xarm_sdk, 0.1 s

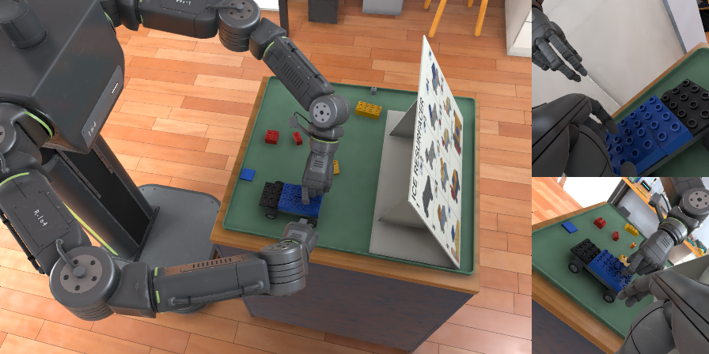R 587 -194 121, 0 1 -100, 3 100 1, 76, tips 12 -5 104, 20 84 105, 5 83 105, -9 34 55, -18 32 50. L 584 -24 65, -7 -5 -100, 1 100 -5, 22, tips 13 -16 91, 14 -63 91, 5 -37 54, -9 -35 47, -19 -36 43. Base. Camera 691 -512 958, -21 48 -85, 97 24 -10
right.set_servo_cartesian([587.2, -194.4, 120.6, 179.6, 0.1, 178.2])
right.set_gripper_position(799)
right.move_thumb(12.1, -4.8, 104.1)
right.move_index(19.9, 83.7, 105.4)
right.move_middle(5.0, 83.4, 105.2)
right.move_ring(-8.7, 33.6, 55.5)
right.move_little(-18.2, 32.4, 50.3)
left.set_servo_cartesian([584.2, -24.1, 65.4, -177.0, -4.1, 179.3])
left.set_gripper_position(235)
left.move_thumb(13.4, -15.5, 90.7)
left.move_index(13.5, -63.5, 91.4)
left.move_middle(5.2, -37.4, 54.1)
left.move_ring(-8.8, -35.1, 47.5)
left.move_little(-18.6, -35.5, 43.2)
base.move(0.0, 0.0, 0.0)

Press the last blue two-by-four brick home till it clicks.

right.set_servo_cartesian([587.0, -193.8, 121.0, 179.6, 0.1, 178.2])
right.set_gripper_position(796)
right.move_thumb(12.1, -4.7, 104.2)
right.move_index(19.8, 82.9, 105.4)
right.move_middle(5.0, 83.6, 105.2)
right.move_ring(-8.8, 33.8, 54.9)
right.move_little(-18.0, 32.4, 50.4)
left.set_servo_cartesian([586.7, -21.1, 79.7, -169.9, -0.2, 178.6])
left.set_gripper_position(234)
left.move_index(13.4, -62.4, 91.8)
left.move_middle(5.2, -37.4, 59.1)
left.move_ring(-8.8, -33.7, 52.0)
left.move_little(-17.6, -33.5, 48.3)
base.move(0.0, 0.1, 0.0)
